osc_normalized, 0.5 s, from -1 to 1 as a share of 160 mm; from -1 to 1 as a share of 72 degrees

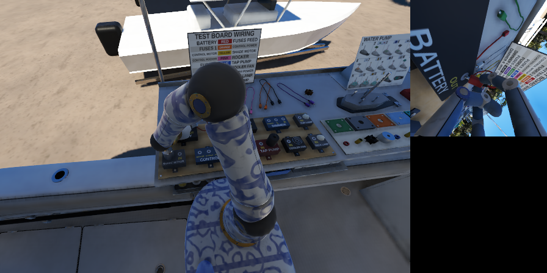R 495 146 75, 71 -41 -57, 49 -28 82, 19, tips 0 28 102, 13 3 144, -11 4 144. Base. Head -8 55. Camera 12 141 649, 57 -8 -82, -14 -99 0

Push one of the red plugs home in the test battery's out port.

[-0.103, 0.062, 0.014, 0.036, 0.055, 0.000, 0.93, 0.000, 0.000, 0.000, 0.000, 0.000, 0.000, 0.000, 0.000, 0.000, 0.000, 0.000, 0.000, 0.000, 0.000]
